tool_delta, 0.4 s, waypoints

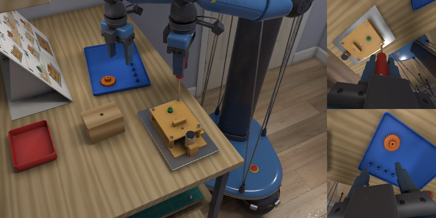R -140 615 841, 0 100 0, -84 0 55, 60. L 48 537 685, 0 100 0, 33 0 94, 27. Base. Camera 723, 0 72 70, 100 0 0

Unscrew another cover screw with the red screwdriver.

R500500500 L500500501501500607474 B500500500
